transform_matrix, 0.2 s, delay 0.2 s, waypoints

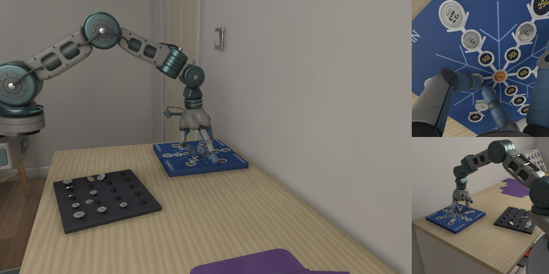R 701 -136 37, 10 1 -99, 99 8 10, 8, tips 0 -11 154, 124 0 138, 0 16 158, -124 0 138. Base. Camera 321 -1077 403, 38 88 -29, 92 -39 3
matrix: -0.082 0.991 0.104 0.701 0.997 0.081 0.006 -0.136 -0.002 0.104 -0.995 0.037; gripper: 0.008; thumb: 0.000 -0.011 0.154; index: 0.124 0.000 0.138; middle: 0.000 0.016 0.158; ring: -0.124 0.000 0.138
base: 0.000 0.000 0.000

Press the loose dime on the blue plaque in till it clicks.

matrix: -0.082 0.992 0.101 0.695 0.997 0.082 0.008 -0.142 -0.001 0.101 -0.995 0.053; gripper: 0.021; thumb: 0.000 -0.024 0.162; middle: 0.000 0.017 0.158
